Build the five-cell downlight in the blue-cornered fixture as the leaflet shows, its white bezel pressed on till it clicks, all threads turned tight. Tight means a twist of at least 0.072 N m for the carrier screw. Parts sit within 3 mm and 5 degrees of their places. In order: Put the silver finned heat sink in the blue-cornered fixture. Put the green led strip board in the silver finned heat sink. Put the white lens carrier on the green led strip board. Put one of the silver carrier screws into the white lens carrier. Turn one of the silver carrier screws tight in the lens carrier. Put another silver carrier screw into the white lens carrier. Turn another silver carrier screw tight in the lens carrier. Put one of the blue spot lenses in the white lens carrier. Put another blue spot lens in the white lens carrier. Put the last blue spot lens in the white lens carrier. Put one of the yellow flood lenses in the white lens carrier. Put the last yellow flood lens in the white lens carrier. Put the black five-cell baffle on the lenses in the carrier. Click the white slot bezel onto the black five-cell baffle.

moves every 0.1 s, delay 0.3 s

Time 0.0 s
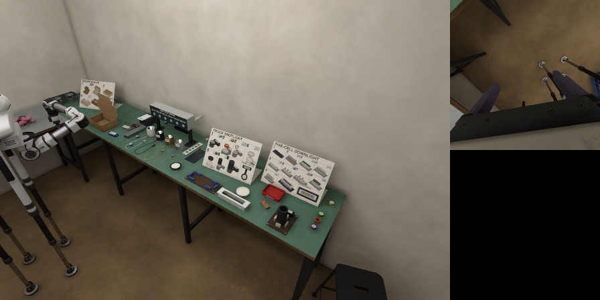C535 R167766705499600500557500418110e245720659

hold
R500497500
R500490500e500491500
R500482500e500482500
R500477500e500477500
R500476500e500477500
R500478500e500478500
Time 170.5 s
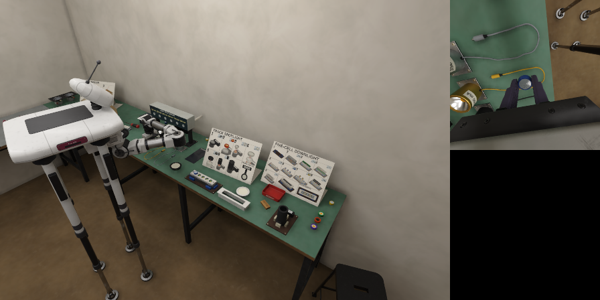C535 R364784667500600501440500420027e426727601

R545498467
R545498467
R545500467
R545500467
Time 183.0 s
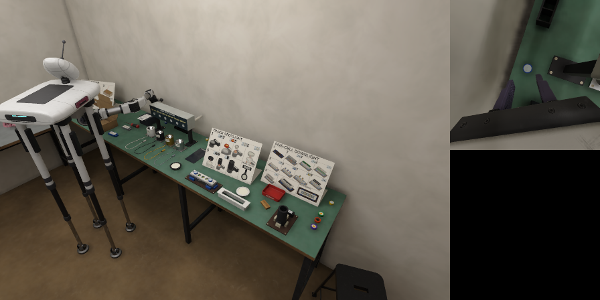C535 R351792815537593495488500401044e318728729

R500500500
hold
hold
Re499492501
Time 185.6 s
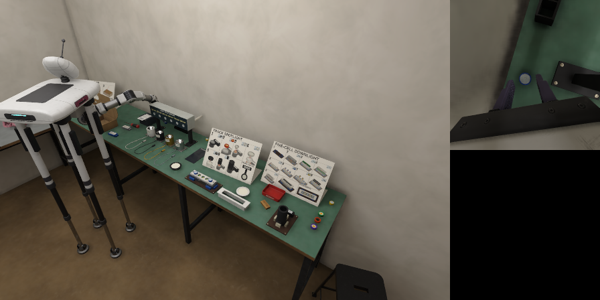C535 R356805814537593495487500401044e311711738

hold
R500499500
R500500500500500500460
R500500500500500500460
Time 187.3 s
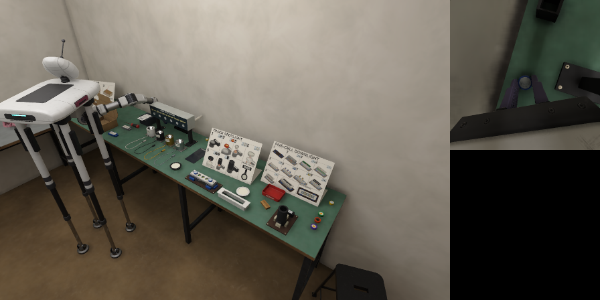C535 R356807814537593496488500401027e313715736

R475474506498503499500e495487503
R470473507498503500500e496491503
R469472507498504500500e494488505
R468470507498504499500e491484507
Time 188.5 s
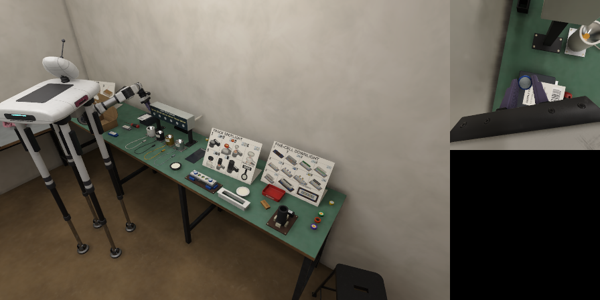C535 R318772815538592487476496403027e309700734

R462480467502500502500e508497476
R463483466502500502500
R463483465502500503500
R462485466502499503500
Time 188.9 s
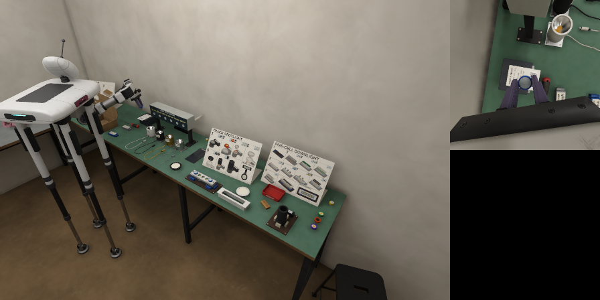C535 R301761804536593489475498403027e312697724

R460488467502499502500
R457490469e504504495
R455492472501500501500e503508504
R455496477501500501500
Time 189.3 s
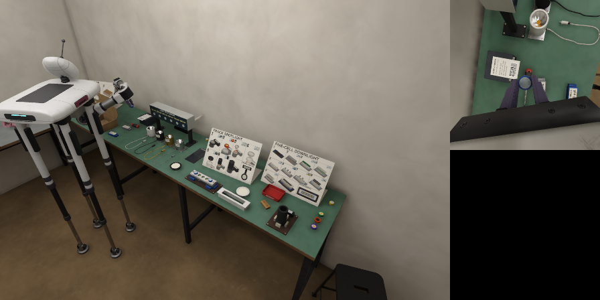C535 R285754789534594494476502403027e312691715

R455499480
R455501484500499500500
R455504488
R459506492500500500500e487504536
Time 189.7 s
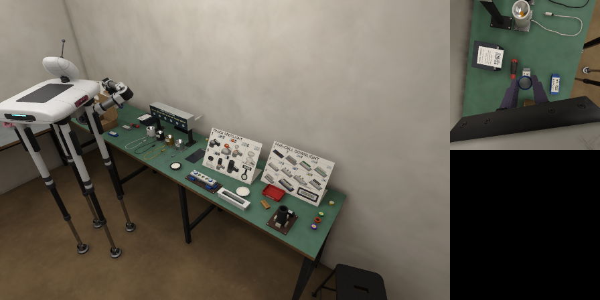C535 R266751778534594496477504403027e311691719

R467507496499500499500e489510536
R481505498e492506522
hold
hold
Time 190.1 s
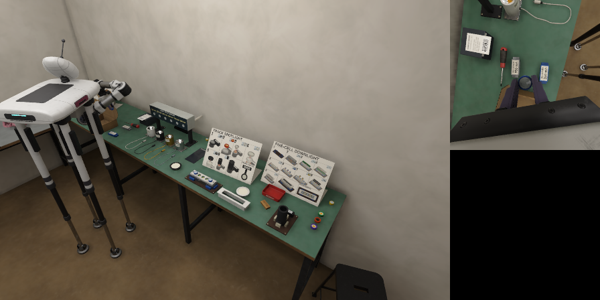C535 R248752773535594496478504403027e306691732

R500500500
hold
B500499500
B499498500
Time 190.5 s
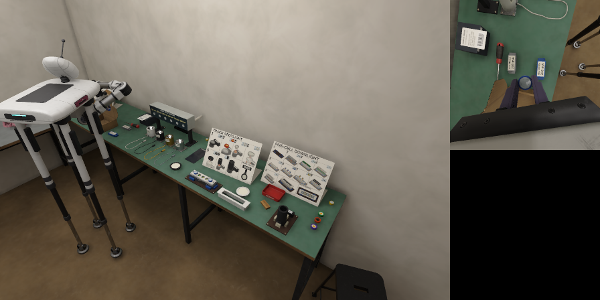C535 R245753772535594495478503403027e305691734

B498496499
B498495499
B497493499
B497492499
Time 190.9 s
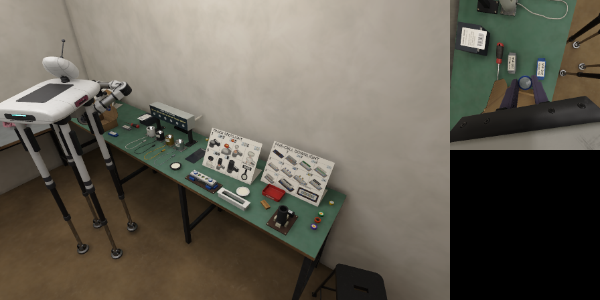C535 R246753772535594495478503403027e306691734

B496490499
B496489499
B495488498
B494487498
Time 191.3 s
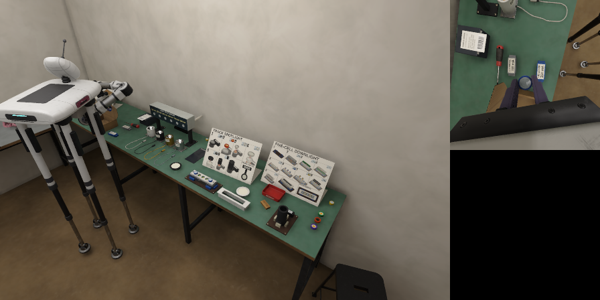C535 R249753770535594495477503403027e309691731

B493485498
B493483498
B493482498
B493480498
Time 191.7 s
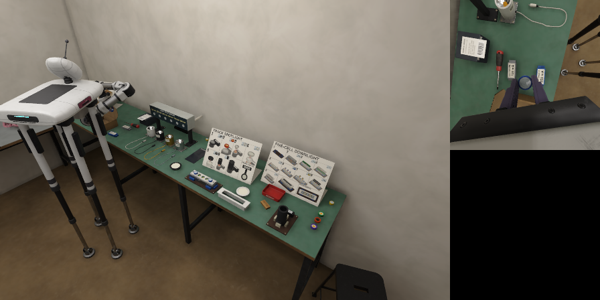C535 R255753767535594495477503403027e315691728

B492479497
B491478497
B490477497
B490475497
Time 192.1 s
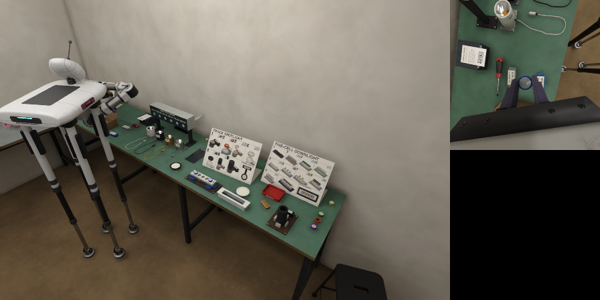C535 R263753763535594495476503403027e324691723

B489474497
B489473496
B488472496
B488470496
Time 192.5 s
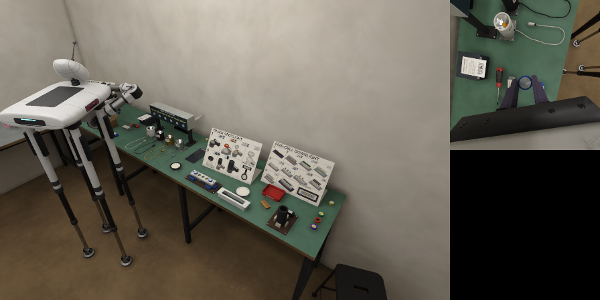C535 R274753757535594494475503403027e335691716

B487469496
B487468496
B487467496
B486466496
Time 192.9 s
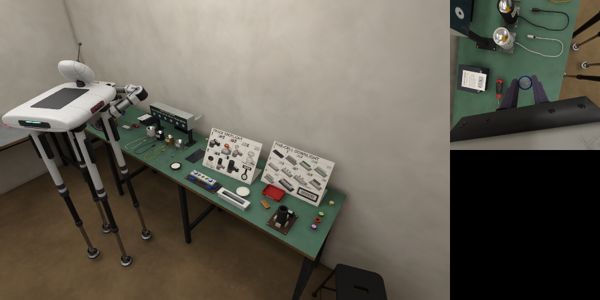C535 R287753749535594494474503403027e348691708

B485465496
B485464495
B485463495
B485463495
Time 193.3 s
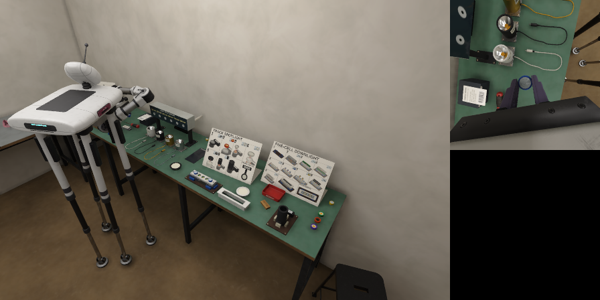C535 R302753741535594494473503404027e362691698

B484462495
B484460495
B483459495
B483459495
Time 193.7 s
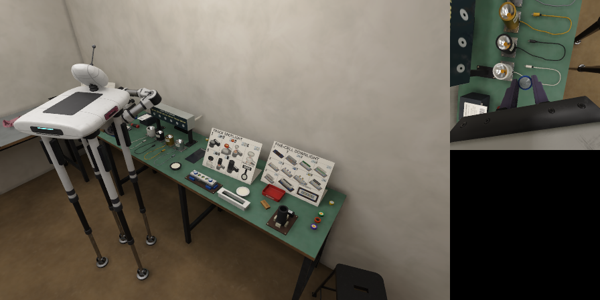C535 R319753731535594493472503404027e378691687

B483459495
B483458495
B482457494
B482456494
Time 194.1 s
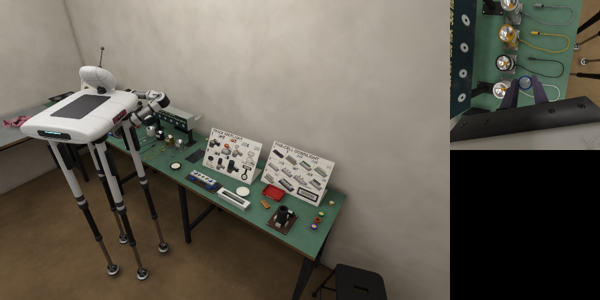C535 R337753720535594493470503405027e396691675

B482455494
B481455494
B481455494
B481455494
